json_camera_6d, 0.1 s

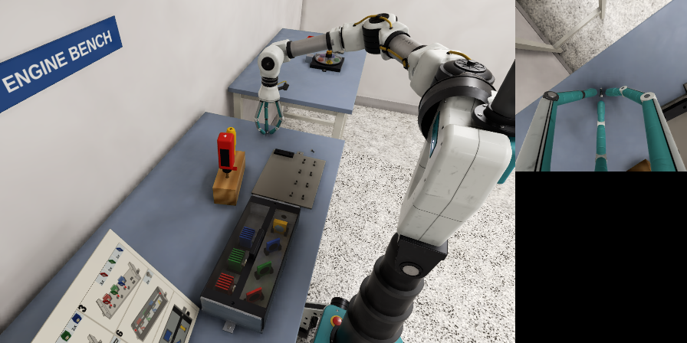R 39 -167 1300, -2 75 66, 11 65 -75, 20, tips 0 -16 199, 14 9 199, -14 8 199. Base. Camera 741, 2 -75 -66
{"arm": {"position": [0.039, -0.167, 1.300], "rotation": [0.994, -0.056, 0.096, 0.109, 0.653, -0.749], "gripper": 0.020, "thumb": [0.000, -0.016, 0.199], "index": [0.014, 0.009, 0.199], "middle": [-0.014, 0.008, 0.199]}, "base": [0.000, 0.000, 0.000]}

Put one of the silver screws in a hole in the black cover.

{"arm": {"position": [0.039, -0.162, 1.304], "rotation": [0.993, -0.056, 0.099, 0.112, 0.653, -0.749], "gripper": 0.019, "thumb": [0.000, -0.016, 0.199], "index": [0.013, 0.008, 0.199], "middle": [-0.014, 0.008, 0.199]}, "base": [0.000, 0.000, 0.000]}
